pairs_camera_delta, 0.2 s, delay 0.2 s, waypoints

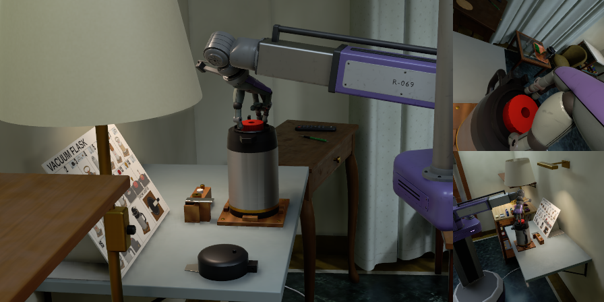R 64 -77 1802, 5 96 29, 71 -24 66, 67, tips 15 7 122, 24 89 123, 6 89 123, -9 31 76, -18 31 66. Base. Camera 694, -4 -96 -28

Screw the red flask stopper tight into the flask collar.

position x=+0 y=-2 z=-1 rotation rx=-0.4 ry=-9.8 rz=-2.9 grip=+1 thumb thumb_x=+0 thumb_y=-1 thumb_z=-1 index index_x=+0 index_y=+0 index_z=+0 middle middle_x=+0 middle_y=+0 middle_z=+0 ring ring_x=+0 ring_y=+1 ring_z=+2 little little_x=+0 little_y=+1 little_z=+5 | base forward=+0 left=+0 turn_left=+0.1
